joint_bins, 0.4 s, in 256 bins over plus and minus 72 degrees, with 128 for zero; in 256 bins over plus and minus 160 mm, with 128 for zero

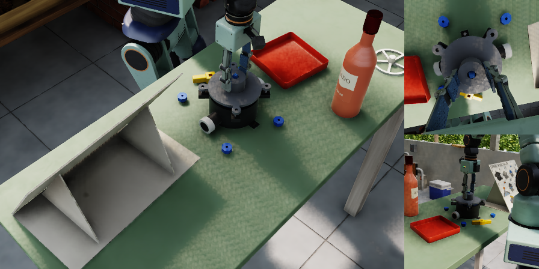R joints 60 24 16 111 -9 45 -16, 337 -330 124, 0 -1 -100, -40 -92 1, 52. Torso joints 431. Camera 590 -1219 992, -23 60 -77, 93 36 0

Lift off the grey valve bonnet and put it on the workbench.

129 120 129 123 132 140 125 79 128
